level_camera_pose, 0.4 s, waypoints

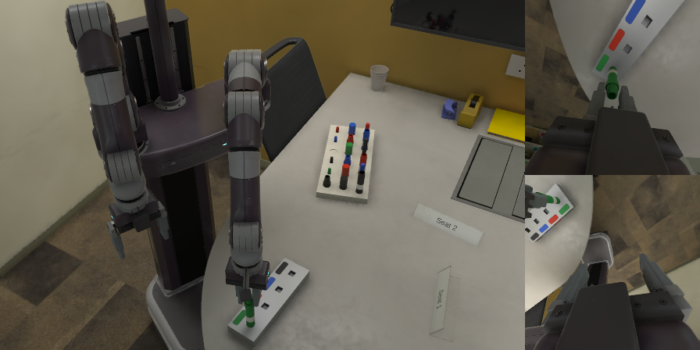R -283 866 776, 0 100 0, -84 0 -54, 94. L -48 1040 745, 0 100 0, 98 0 -20, 28. Base. Camera 1184, -1 65 76, 100 1 0
R429717444500600500416500446094 L488760436500600500598500480028 B500500500

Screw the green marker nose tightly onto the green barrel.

L488760437501600500598499480000
